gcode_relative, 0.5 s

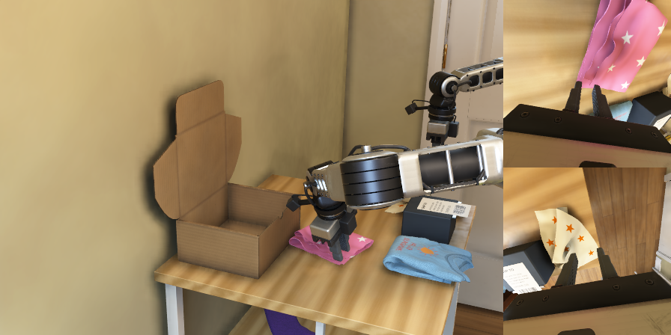R 411 -212 119, 0 0 -100, 28 -96 0, 36. L 403 234 31, 2 -38 -92, 7 -92 38, 21. Base. Camera -257 1237 652, 64 -69 -34, -74 -68 0

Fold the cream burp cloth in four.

T1 G91 G1 X-10.4 Y-10.8 Z-12.1 A0.0 B0.0 C-19.5 S36.4
T2 G91 G1 X10.1 Y-22.3 Z42.7 A10.8 B0.8 C1.1 S27.9
